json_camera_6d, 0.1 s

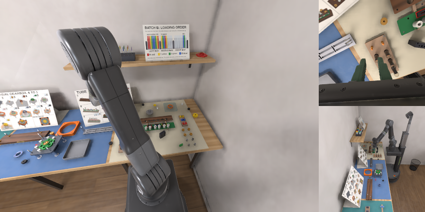R -280 102 742, 0 75 66, 98 14 -16, 26. Base. Head -9 41. Camera 723, 0 -75 -66
{"arm": {"position": [-0.280, 0.102, 0.742], "rotation": [0.215, -0.643, 0.735, 0.977, 0.144, -0.159], "gripper": 0.026}, "base": [0.000, 0.000, 0.000], "head": [-0.149, 0.722]}

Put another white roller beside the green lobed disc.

{"arm": {"position": [-0.236, 0.093, 0.753], "rotation": [0.215, -0.646, 0.733, 0.977, 0.140, -0.162], "gripper": 0.026}, "base": [0.000, 0.000, 0.000], "head": [-0.149, 0.722]}
